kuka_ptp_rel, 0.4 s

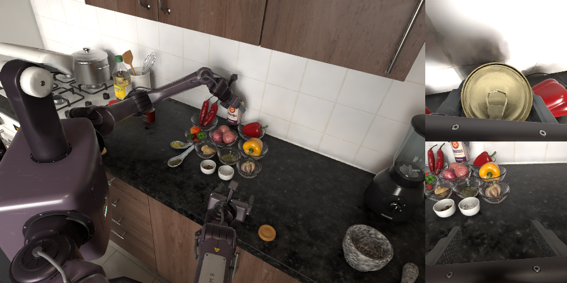R joints 94 49 -109 120 -8 -15 -90, 521 40 119, 51 76 -41, 83 -56 0, 97. L joints 64 57 -37 62 -59 -42 -88, 694 569 127, 61 36 -71, 50 -87 -1, 72. Torso joints 713. Camera 267 -521 792, 22 76 -61, 97 -23 6

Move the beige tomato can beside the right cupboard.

R: PTP_REL {A1 -0.77, A2 1.07, A3 -0.49, A4 0.61, A5 1.53, A6 -0.01, A7 -1.74}
L: PTP_REL {A1 1.56, A2 0.96, A3 3.72, A4 10.74, A5 -12.69, A6 0.56, A7 6.51}
L: GRIP(61.3)
